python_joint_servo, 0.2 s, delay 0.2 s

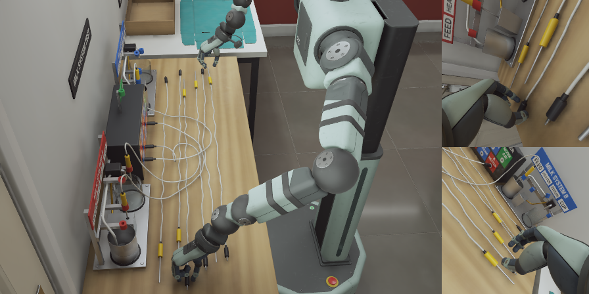R joints 130 50 -23 124 -24 29 -67, 370 -375 81, -1 -3 -100, 100 6 -1, 22, tips 13 22 105, 20 57 105, 5 56 105, -8 34 55. L joints 54 74 86 89 12 29 -99, 473 488 13, 2 33 -94, -100 2 -2, 11, tips 12 -23 104, 13 -57 105, 6 -37 62, -9 -34 55. Torso joints 833. Base. Camera 437 1112 1039, -6 -73 -68, -100 7 1
right.servo_j([2.266, 0.878, -0.405, 2.164, -0.427, 0.501, -1.175])
right.gripper.move(0.022)
right.move_thumb(0.013, 0.022, 0.105)
right.move_index(0.020, 0.057, 0.105)
right.move_middle(0.005, 0.056, 0.105)
right.move_ring(-0.008, 0.034, 0.055)
left.servo_j([0.943, 1.295, 1.501, 1.550, 0.201, 0.499, -1.726])
left.gripper.move(0.011)
left.move_thumb(0.012, -0.023, 0.104)
left.move_index(0.013, -0.057, 0.105)
left.move_middle(0.006, -0.037, 0.062)
left.move_ring(-0.009, -0.034, 0.055)
torso.move(0.833)
base.move(0.000, 0.000, 0.000)

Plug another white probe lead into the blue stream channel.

right.servo_j([2.264, 0.877, -0.403, 2.163, -0.425, 0.502, -1.173])
right.move_thumb(0.013, 0.022, 0.104)
right.move_index(0.021, 0.057, 0.105)
left.servo_j([0.941, 1.293, 1.498, 1.546, 0.196, 0.498, -1.727])
left.gripper.move(0.007)
left.move_thumb(0.012, -0.027, 0.104)
left.move_index(0.013, -0.052, 0.105)
